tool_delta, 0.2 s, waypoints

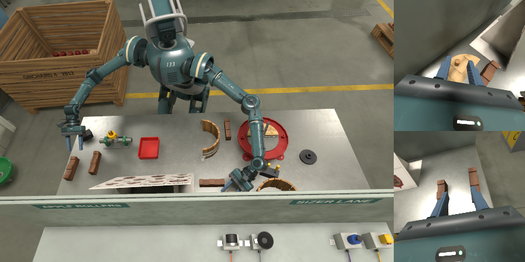R -706 1000 563, 4 58 -81, -100 -1 -5, 52. L 93 1020 310, -71 53 -47, -56 -1 83, 38. Base. Camera 1116, -4 84 55, 100 5 0

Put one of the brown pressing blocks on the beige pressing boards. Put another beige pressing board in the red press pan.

R488523521496501504500 L500500500 B500500500
